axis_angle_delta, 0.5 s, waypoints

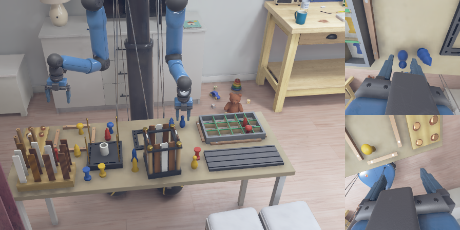R 312 -410 161, 8 -7 -99, 0 -100 7, 94. L 341 253 60, 0 0 -100, 0 -100 0, 48. Base. Camera 1901 137 1226, -81 3 -59, 3 100 1

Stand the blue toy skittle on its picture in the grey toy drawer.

right position: 0.0 0.1 0.0
left position: 0.0 0.0 0.0; rotation: 0.07 -1.00 0.04 0.3; gripper: 0.0
base: 0.0 0.0 0.0
